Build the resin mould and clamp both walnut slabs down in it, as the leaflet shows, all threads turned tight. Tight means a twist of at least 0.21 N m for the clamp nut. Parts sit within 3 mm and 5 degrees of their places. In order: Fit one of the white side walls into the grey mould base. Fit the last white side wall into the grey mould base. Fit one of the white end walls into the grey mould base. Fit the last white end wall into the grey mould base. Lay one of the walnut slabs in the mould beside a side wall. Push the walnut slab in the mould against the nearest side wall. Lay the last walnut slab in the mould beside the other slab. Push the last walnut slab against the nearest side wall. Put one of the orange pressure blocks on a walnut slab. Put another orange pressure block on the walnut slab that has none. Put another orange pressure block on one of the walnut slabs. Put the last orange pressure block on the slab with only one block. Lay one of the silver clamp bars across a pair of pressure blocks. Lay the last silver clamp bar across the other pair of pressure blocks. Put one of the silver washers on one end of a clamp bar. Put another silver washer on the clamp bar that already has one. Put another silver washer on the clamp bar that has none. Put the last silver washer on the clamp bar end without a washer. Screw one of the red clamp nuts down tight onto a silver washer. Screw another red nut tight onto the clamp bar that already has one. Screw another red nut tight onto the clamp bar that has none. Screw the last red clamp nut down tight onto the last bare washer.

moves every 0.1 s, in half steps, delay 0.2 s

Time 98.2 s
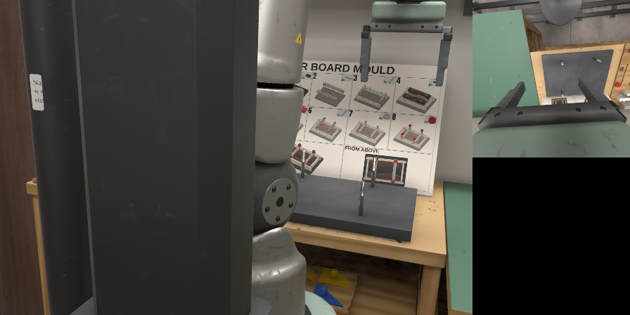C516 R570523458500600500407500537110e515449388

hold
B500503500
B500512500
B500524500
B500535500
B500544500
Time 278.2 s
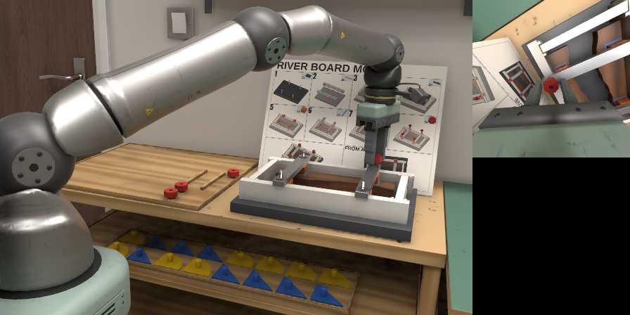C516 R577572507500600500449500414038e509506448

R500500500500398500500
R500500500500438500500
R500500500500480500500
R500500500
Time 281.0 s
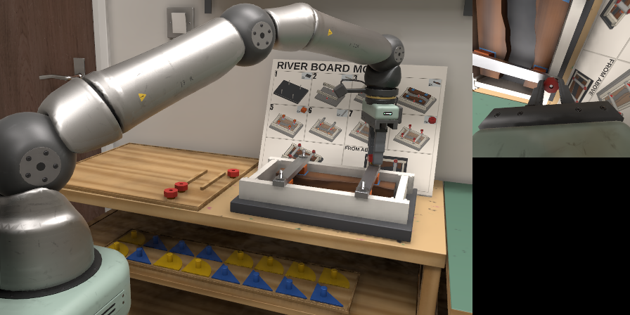C516 R577572507500600500521500598028e502504456

R500500500500616500500e498504504
R500500500500616500500
R500500500500616500500
R500500500500616500500
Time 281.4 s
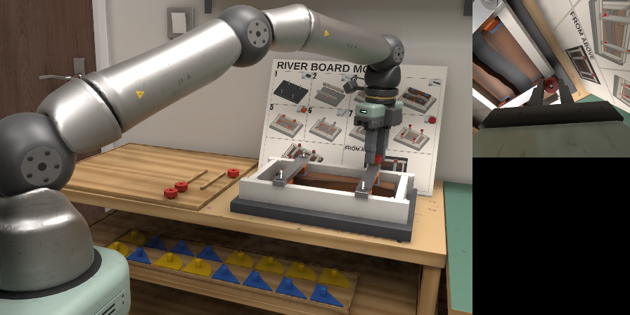C516 R577572507500600500590500544028e501505457

R500502500500616500500
R500500500500608500500
R500500500500566500500
R500500500500522500510
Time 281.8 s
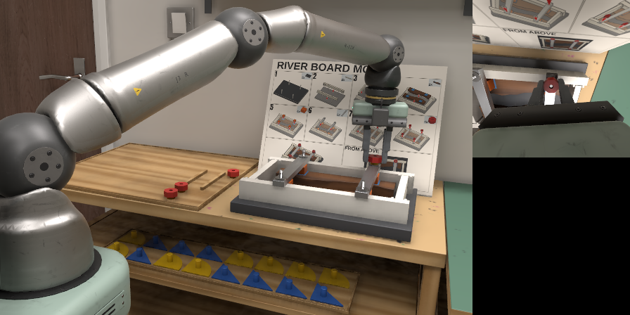C516 R577572507500600500591500459028e500506460

hold
hold
hold
R500502500500490500500
R500502500500450500500
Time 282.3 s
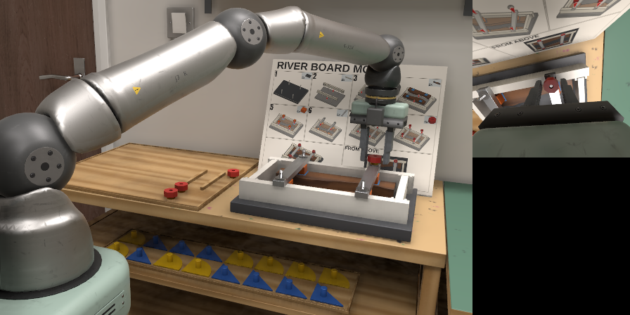C516 R577572507500600500587500451038e500506460

R500500500500408500500
R500498500500392500500
R500498500500388500500
R500500500500388500500
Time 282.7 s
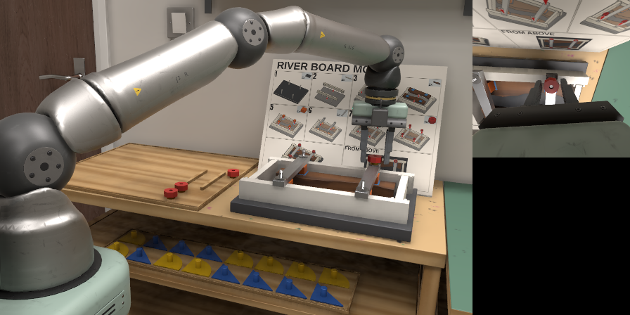C516 R577572507500600500600500497038e501506459

R500500500500388500500
R500500500500388500500
R500500500500388500500
R500500500499386502500
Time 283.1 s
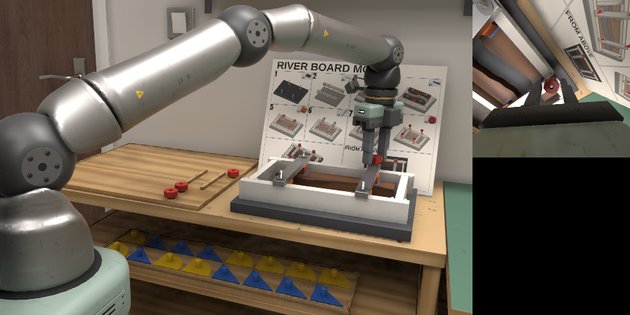C516 R577572507500600500567500574038e502505456

R500500500499388502500
R500502500500388500500
R498500499500388500500
R500500500500388500500
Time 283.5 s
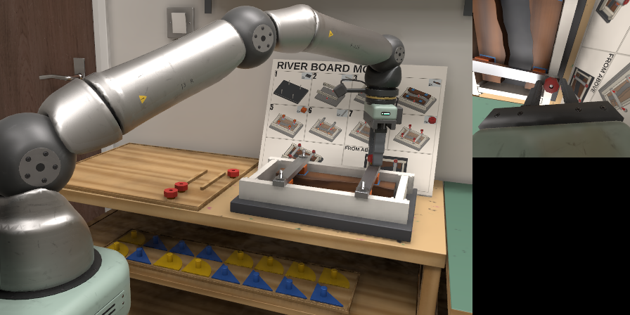C516 R577572507500600500486500599038e504505454

R500500500500388500500
R500500500500388500500
R500498500500386500500
R500500500500386500500
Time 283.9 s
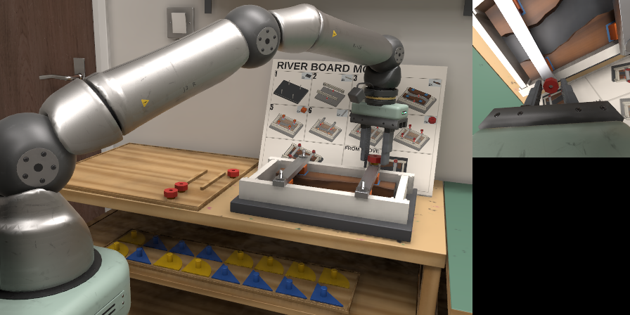C516 R577572507500600500422500562038e505505452

R501500498500396500500
R500500500500436500500
R499500502500480500462
R500500500500498500500
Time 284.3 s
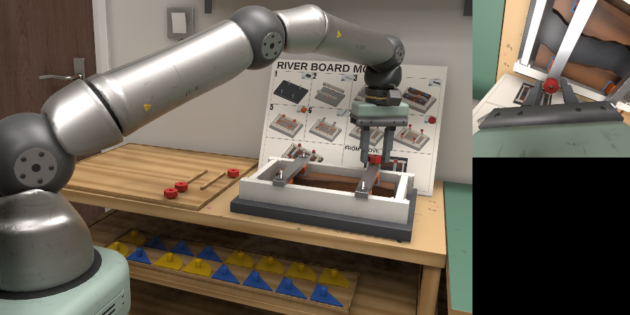C516 R577572507500600500403500476038e507506450

hold
hold
R500500500500508500500
R500500500500550500500
